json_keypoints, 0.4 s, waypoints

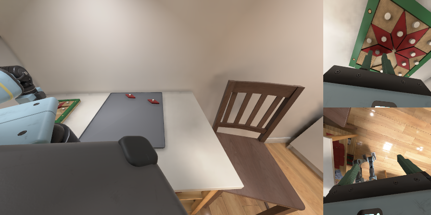R 385 -276 276, 0 0 -100, 0 -100 0, 110. L -96 801 51, 1 0 -100, 23 97 0, 27. Base. Head 57 37. Camera 195 73 426, 43 67 -60, 84 -54 0
{"right": {"points": [385.3, -276.3, 395.6, 385.4, -211.3, 275.6, 385.4, -341.3, 275.6]}, "left": {"points": [-96.4, 802.0, 170.9, -90.3, 824.5, 50.9, -101.0, 778.4, 51.0]}, "base": [0.0, 0.0, 0.000], "head": [0.999, 0.649]}

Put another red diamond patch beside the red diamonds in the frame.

{"right": {"points": [385.5, -276.6, 395.5, 385.6, -211.5, 275.5, 385.5, -341.5, 275.5]}, "left": {"points": [-25.2, 780.0, 201.2, -19.1, 802.4, 81.1, -29.9, 756.4, 81.3]}}
